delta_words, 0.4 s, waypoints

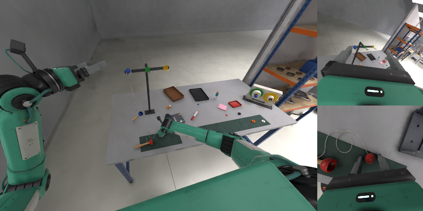R 33 822 502, -12 95 28, 71 -11 69, 46. L -238 183 390, 49 7 87, 85 -25 -46, 110. Camera 1604, 0 70 71, 100 0 0

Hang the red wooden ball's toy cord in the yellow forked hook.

R right 0 tipaway 0 close 46 L right 0
